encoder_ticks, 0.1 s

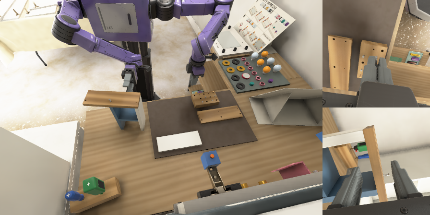R joints 100 -13 53 104 -37 139 -10, 477 85 238, 100 -1 0, 0 0 100, 50. L joints 72 97 104 124 57 104 99, 378 410 201, 0 0 -100, -97 -23 0, 6. Torso joints 831. Base. Camera 953 288 799, -56 -5 -83, -6 100 -2
3180,1901,2647,3235,1626,3635,1929,50,2865,3146,3235,3456,2695,3228,3169,6,831,0,0,2048

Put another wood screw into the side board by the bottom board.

3180,1901,2647,3235,1626,3634,1929,50,2925,2998,3284,3419,2639,3390,3193,0,831,0,0,2048
